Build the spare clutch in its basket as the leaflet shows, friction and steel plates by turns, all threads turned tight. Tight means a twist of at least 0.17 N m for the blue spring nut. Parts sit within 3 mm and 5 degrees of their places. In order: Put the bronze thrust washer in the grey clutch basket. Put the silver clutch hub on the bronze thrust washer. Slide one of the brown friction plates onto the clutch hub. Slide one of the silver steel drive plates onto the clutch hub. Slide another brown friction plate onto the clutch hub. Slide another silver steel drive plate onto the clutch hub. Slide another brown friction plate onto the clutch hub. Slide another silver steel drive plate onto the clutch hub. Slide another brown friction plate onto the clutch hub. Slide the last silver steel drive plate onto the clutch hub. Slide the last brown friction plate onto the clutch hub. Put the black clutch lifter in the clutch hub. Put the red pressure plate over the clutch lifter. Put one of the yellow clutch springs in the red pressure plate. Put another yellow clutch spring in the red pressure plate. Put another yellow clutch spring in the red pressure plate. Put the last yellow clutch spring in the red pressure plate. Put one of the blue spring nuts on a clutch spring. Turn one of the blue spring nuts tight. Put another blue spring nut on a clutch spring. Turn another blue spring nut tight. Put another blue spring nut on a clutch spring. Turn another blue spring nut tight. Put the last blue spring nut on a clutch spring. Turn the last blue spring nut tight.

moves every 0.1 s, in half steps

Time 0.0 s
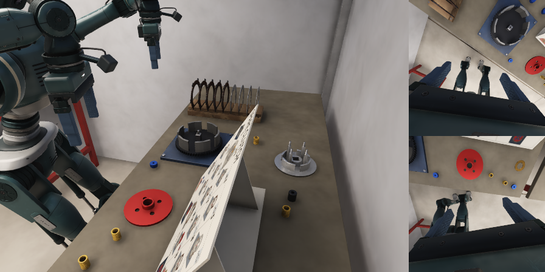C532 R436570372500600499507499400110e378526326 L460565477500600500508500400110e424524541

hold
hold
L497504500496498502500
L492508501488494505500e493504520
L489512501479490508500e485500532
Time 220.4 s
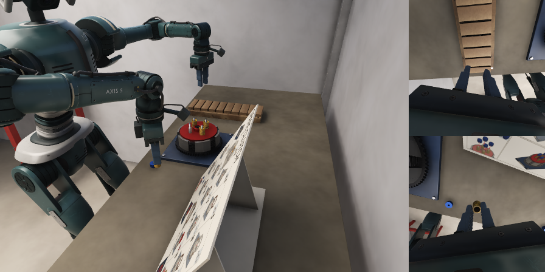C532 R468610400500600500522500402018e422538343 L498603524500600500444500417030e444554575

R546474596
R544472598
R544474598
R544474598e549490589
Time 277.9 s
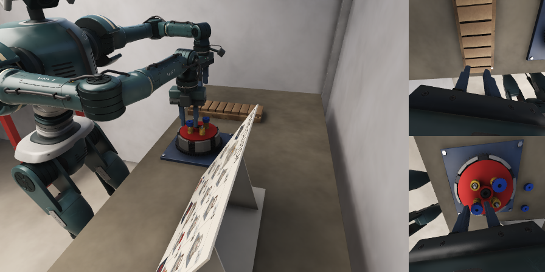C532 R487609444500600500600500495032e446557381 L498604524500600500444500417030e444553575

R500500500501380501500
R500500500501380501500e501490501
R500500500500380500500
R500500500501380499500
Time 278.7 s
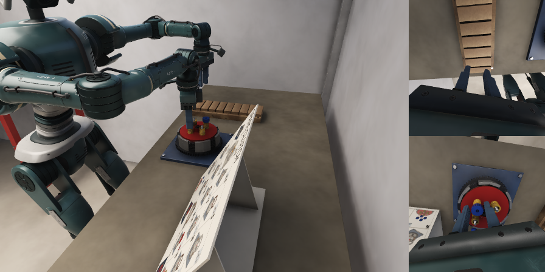C532 R487609444500600500484500599032e446555381 L498603524500600500444500417030e444553575

R500500500500380500500
R500502500501388501500
R500500500501428501500e498496496
hold
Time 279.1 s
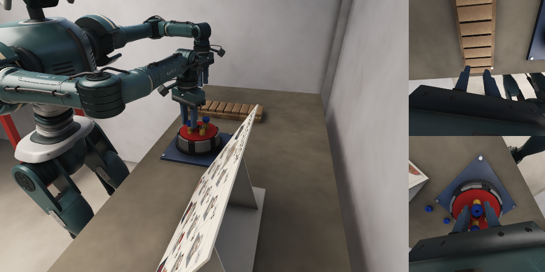C532 R487609444500600500428500569032e446555381 L498604524500600500444500417030e444553575

hold
hold
R500500500499550499468
R500500500499598499500
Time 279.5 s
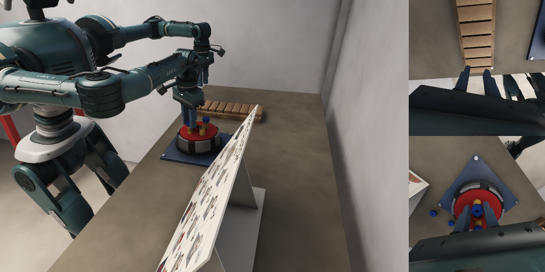C532 R487609444500600500446500584025e446555381 L498603524500600500444500417030e444553575

R500500500500618500500e501498501
R501500499500620500500
R501500499499622499500
R501500499499616499500
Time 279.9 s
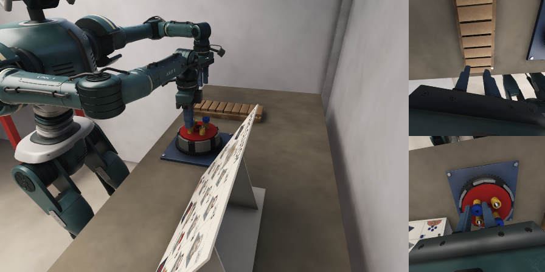C532 R487609444500600501531499595023e446555381 L498603524500600500444500417030e444553575

R501500499499588499500
R503500497499558499500
R501500496497542500500
R501500496497540500500e500492500
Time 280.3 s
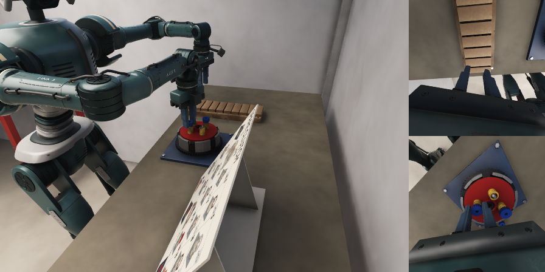C532 R487609444500600501569499573023e446557381 L498603524500600500444500417030e444553575

R501500496497540500500
R501500496497546500500
R501500496497572500500
R501500496497602500500
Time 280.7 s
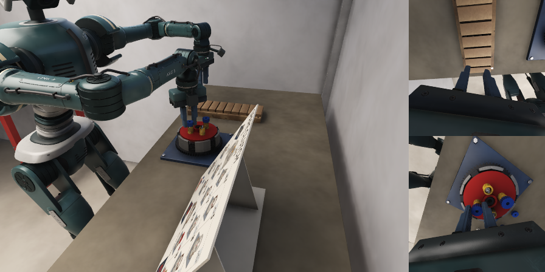C532 R487609444500600501594499535023e446556381 L498604524500600500444500417030e444553575

R501500496497618500500e499500499
R500500494497620500500
R498500496497620500500
R498500496497620500500
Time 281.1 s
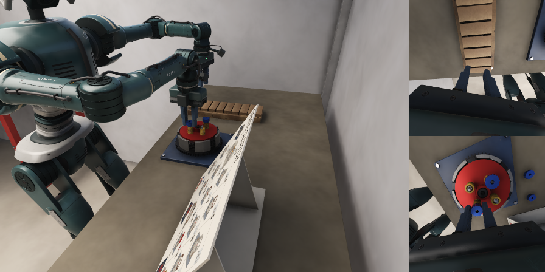C532 R488609444501600501586500449023e446557381 L498604524500600500444500417030e444553575

R498500496499620501500e500500500
R498500496499620501500
R497500497499620501500
R497500497499622501500
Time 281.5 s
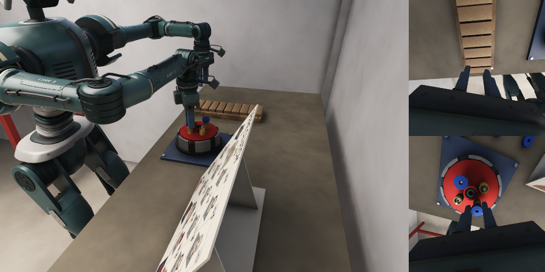C532 R488609444501600501514501401023e446558381 L498604524500600500444500417030e444553575

R497500497499622501500e500502500
R496500499499620501500
R496500499499620501500
R496500499499620501500
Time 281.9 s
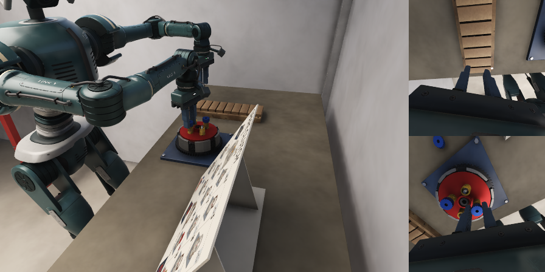C532 R488609444501600501432501427023e446560381 L498604524500600500444500417030e444553575

R497500500499620501500e500504503
R497500500499620501500
R497500500499620501500
R499500501499612501500
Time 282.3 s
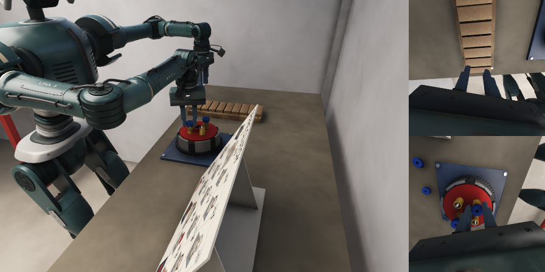C532 R487609444501600500400501507023e445561382 L498604524500600500444500417030e444553575

R499500501499570501500e500500503
hold
R500500500500504500500
hold
hold
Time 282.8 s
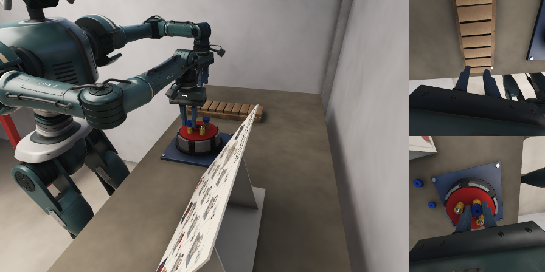C532 R487609444501600500404501527023e446561382 L498604524500600500444500417030e444553575

R500500500501450501510
R500500500501400501509
R500500500500382500500
R500500500500382500500e501488499
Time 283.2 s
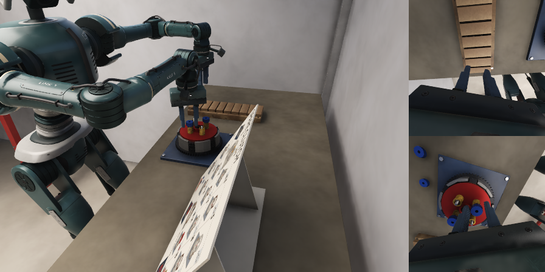C532 R487609444500600500404500470032e446561382 L498604524500600500444500417030e444553575

R500500500501380501500
R501500499501380501500
R500500500500380500500
R500500500500380500500e501490501
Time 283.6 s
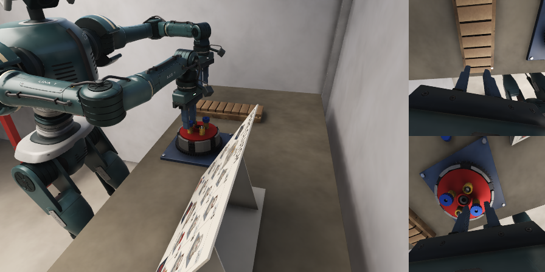C532 R487609444500600500463500407032e446560381 L498603524500600500444500417030e444553575

R500500500500380500500
R500500500501380501500
R500500500501380501500
R500500500500380500500e501492501
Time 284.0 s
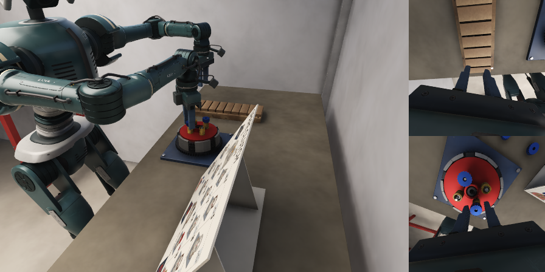C532 R487609444500600500549501413032e446558381 L498604524500600500444500417030e444553575

R500500500500380500500
R500498500500378500500
R500500500501380501500e501494501
R500500500501380501500
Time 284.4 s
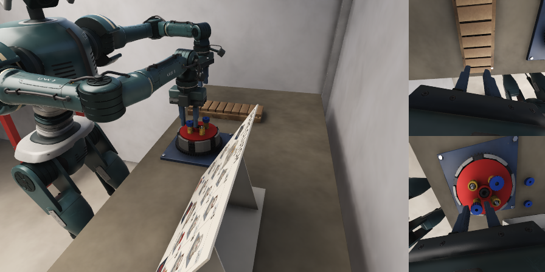C532 R487609444500600500599500484032e446557381 L498604524500600500444500417030e444553575

R500500500500380500500
R500500500500380500500e500494500
R500500500500380500500
R500500500501380501500
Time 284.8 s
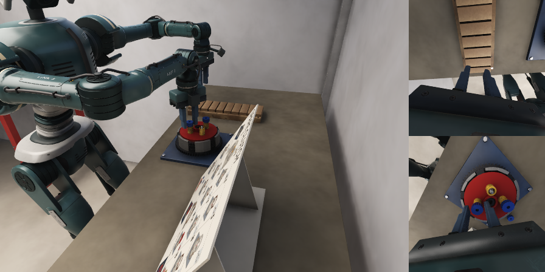C532 R487609444500600500575500566032e446556381 L498603524500600500444500417030e444553575

R500500500501380501500e498494496
R500500500501380501500
R500500500500380500500
R500500500501380501500
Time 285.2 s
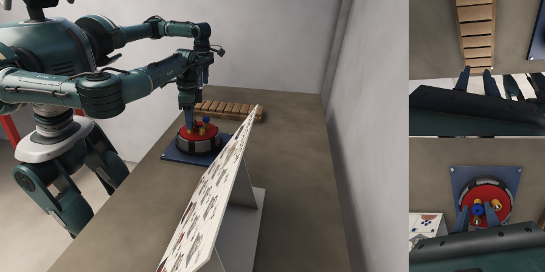C532 R487609444500600500495500600032e446555381 L498604524500600500444500417030e444553575

R500500500501380501500e498492496
R500500500501388501500
R500500500501428499500
hold
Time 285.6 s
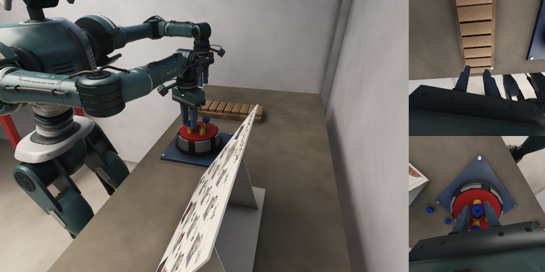C532 R487609444500600500429500570032e446554381 L498604524500600500444500417030e444553575

R500500500500496500500
hold
hold
R500500500500550500468
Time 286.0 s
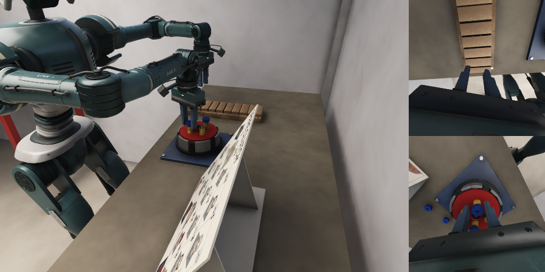C532 R487609444500600500427500569032e446555381 L498604524500600500444500417030e444553575

R500500500500600500500
R500500500499620499500e500500500
R501500499499620499500
R501500499499620499500
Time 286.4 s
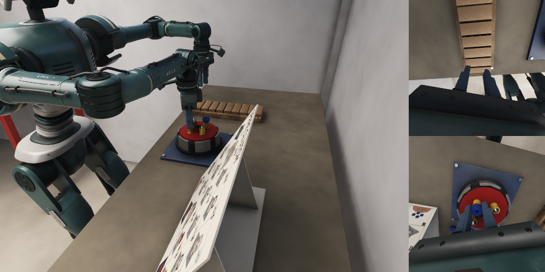C532 R487609444500600501499499600023e446555381 L498604524500600500444500417030e444553575

R501500499499620499500
R501500499497620500500e499496499
R501500496497620500500
R501500496497622500500
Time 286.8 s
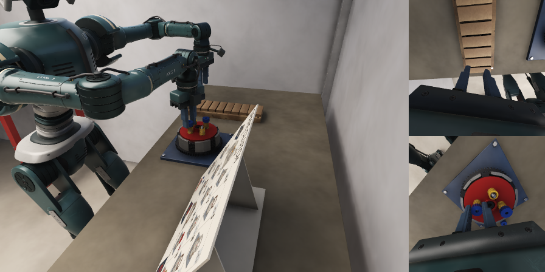C532 R487609444500600501577499564023e446556381 L498604524500600500444500417030e444553575

R501500496497622500500
R500500497497620500500
R500500497497620500500e499496499
R498500496499620501500
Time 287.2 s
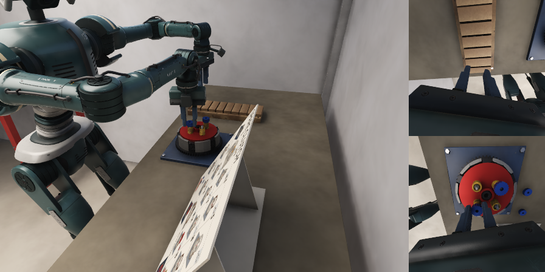C532 R487609444501600501598500480023e446557381 L498603524500600500444500417030e444553575

R498500496499620501500
R498500496499620501500
R498500496499620501500
R497500497499622501500e500500500
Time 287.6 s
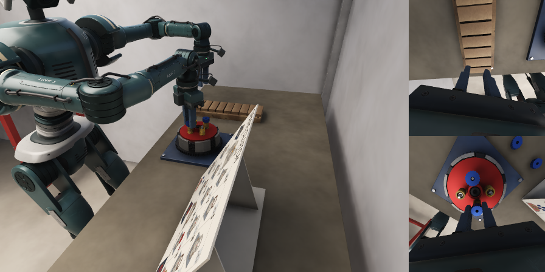C532 R488609444501600501546500411023e446558381 L498604524500600500444500417030e444553575

R497500497499622501500
R497500497499620501500
R497500497499620501500
R497500497499620501500e502504504
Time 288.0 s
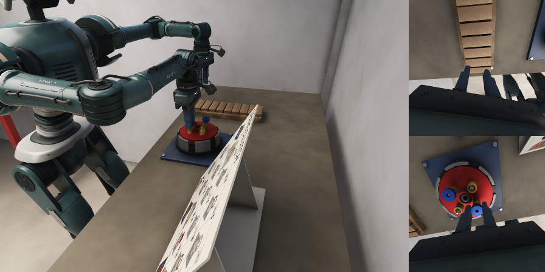C532 R488609444501600501459501409023e446559381 L498604524500600500444500417030e444553575

R497500500499620501500
R497500500499620501500
R497500500499620501500e500506503
R497500500499620501500
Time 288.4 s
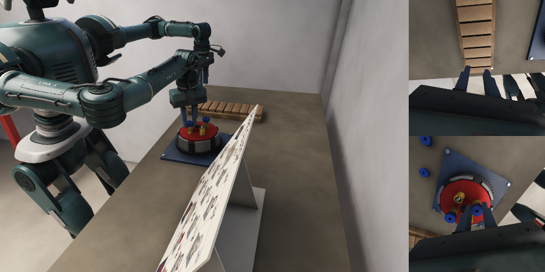C532 R487609444500600501403501474023e446561382 L498604524500600500444500417030e444553575

R499500499499612501500
R500500500499570501500
R500500500499526501500
hold
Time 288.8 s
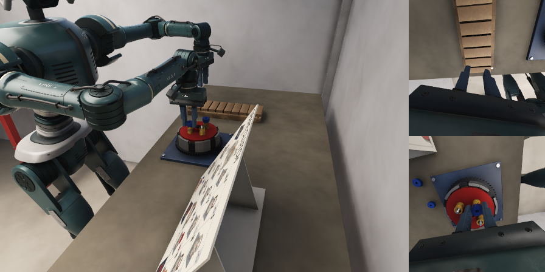C532 R487609444500600500404500527023e445562382 L498603524500600500444500417030e444553575

hold
R500500500500450500510
R500500500500400500509e503484500
R500500500499382501500
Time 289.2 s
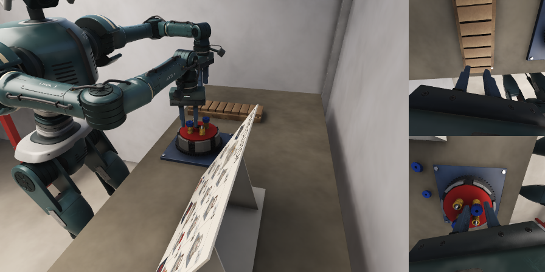C532 R487609444501600500400501492033e446561382 L498604524500600500444500417030e444553575

R500498500501380501500
R499500501501380501500
R500500500501380501500
R500500500500380500500e500488497
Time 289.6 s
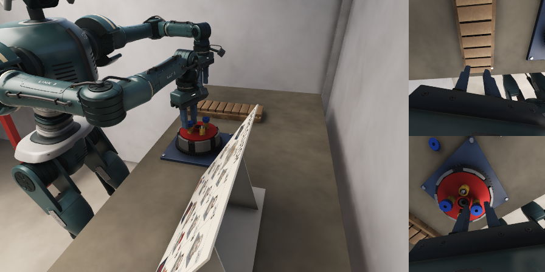C532 R487609444500600500443500418032e446560382 L498603524500600500444500417030e444553575

R500500500500380500500
R500500500500380500500
R500500500501380501500
R500500500501380501500
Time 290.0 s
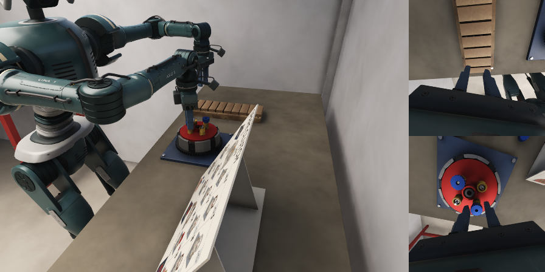C532 R487609444500600500529500404032e446558381 L498604524500600500444500417030e444553575

R501500499500380500500e500490497
R500500500500380500500
R500500500500380500500
R500500500501380501500
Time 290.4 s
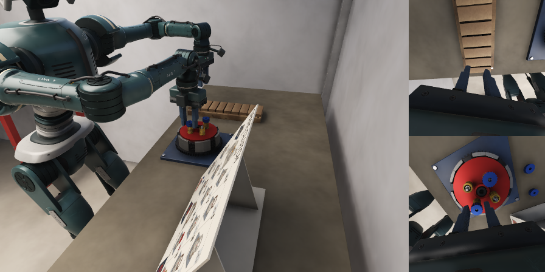C532 R487609444500600500592500462032e446557381 L498604524500600500444500417030e444553575

R500500500501380501500e501490501
R500500500500380500500
R500500500500380500500
R500500500500380500500
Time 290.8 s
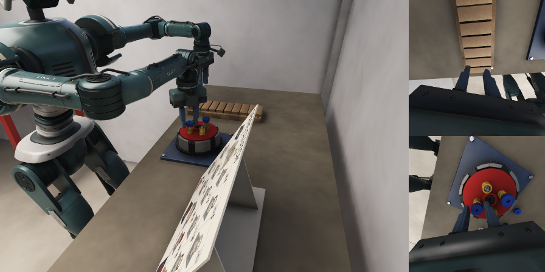C532 R487609444500600500588500548032e446556381 L498603524500600500444500417030e444553575

R500500500501380501500
R500500500501378501500e498492496
R500500500501380501500
R500500500500380500500
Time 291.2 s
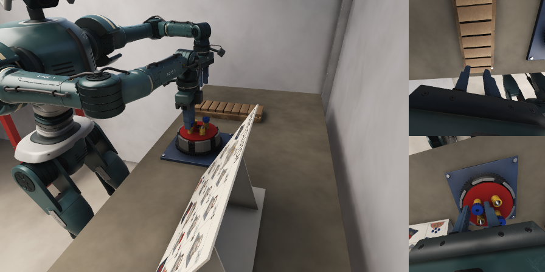C532 R487609444500600500517500598032e446555381 L498603524500600500444500417030e444553575

R500500500500380500500
R500500500501380501500e498492496
R500500500501388501500
R500500500501430499500
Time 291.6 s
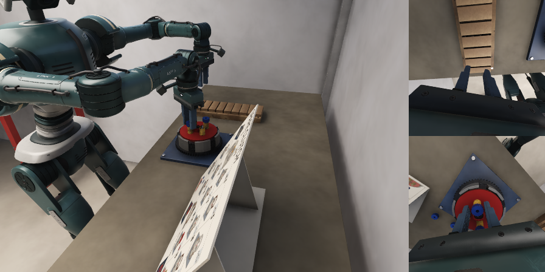C532 R487609444500600500436500577032e446554381 L498604524500600500444500417030e444553575

R500500500500474500500
R500500500
R500500500500500500500
hold
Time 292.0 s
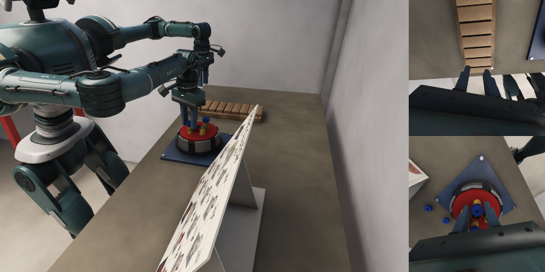C532 R487609444500600500427500569032e446554381 L498603524500600500444500417030e444553575

R500500500500508500468
R500500500500550500500
R500500500500594500500
R501500499499616499500
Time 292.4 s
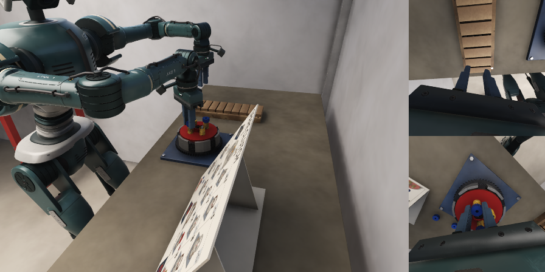C532 R487609444500600500456500590023e446555381 L498604524500600500444500417030e444553575

R501500499499620499500e500498500
R501500499499620499500
R501500499499622499500
R503500497499622499500e501498501
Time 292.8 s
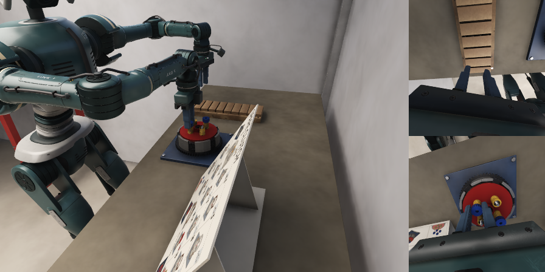C532 R487609444500600501542499591023e446556381 L498604524500600500444500417030e444553575

R503500497497620500500
R501500496497620500500
R501500496497620500500
R501500496497620500500
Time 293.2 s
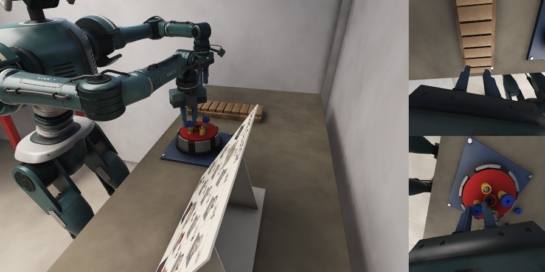C532 R487609444500600501597499524023e446557381 L498604524500600500444500417030e444553575

R500500494497620500500e500498500
R498500496497622500500
R498500496496622502500
R498500496497620503500
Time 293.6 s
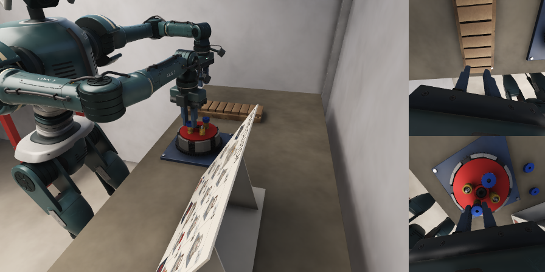C532 R488610444501600501580500439023e446557381 L498604524500600500444500417030e444553575

R498500496499620501500e500502500
R497500497499620501500
R497500497499620501500
R497500497497620500500e499504499
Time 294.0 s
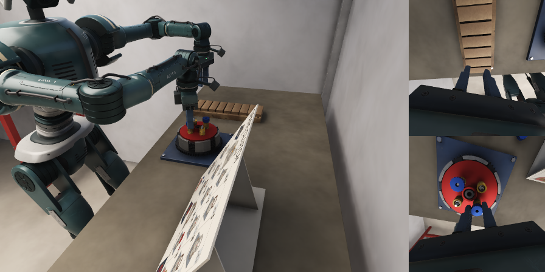C532 R488610444500600501503501400023e446559381 L498604524500600500444500417030e444553575

R497500497497620500500
R496500499499620501500
R496500499499620501500e502504504
R497500500499620501500
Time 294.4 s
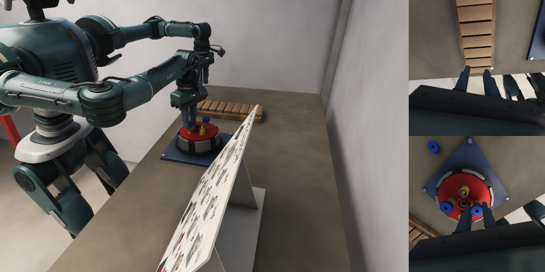C532 R488610444501600501424501435023e446560381 L498604524500600500444500417030e444553575

R497500500499620501500
R497500500499620501500e500504503
R497500500499612501500
R500500500499570501500
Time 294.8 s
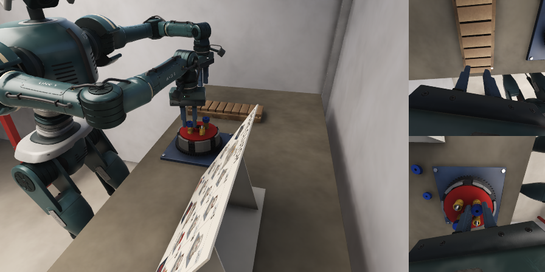C532 R487610444501600501401501516023e445561381 L498603524500600500444500417030e444553575

R500500500499526501500
hold
hold
R500500500500450500510
